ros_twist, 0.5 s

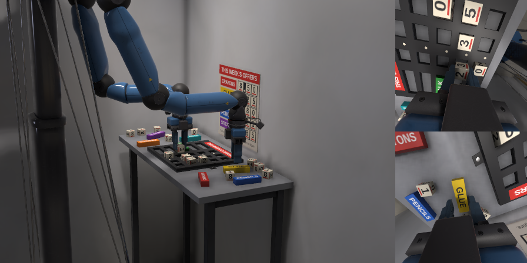R 533 -251 57, 0 0 -100, 31 95 0, 39. L 402 -11 58, -1 1 -100, -100 1 1, 29. Base. Camera -440 -1948 663, 42 87 -25, 90 -43 1

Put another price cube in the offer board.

right_twist: {linear: {x: 0.003, y: -0.002, z: -0.010}, angular: {x: 0.00, y: 0.00, z: 0.01}}
right_gripper: {position: 0.039}
left_twist: {linear: {x: 0.001, y: -0.001, z: -0.012}, angular: {x: 0.00, y: 0.00, z: 0.00}}
left_gripper: {position: 0.024}
cmd_vel: {linear: {x: 0.000, y: 0.000}, angular: {z: 0.000}}
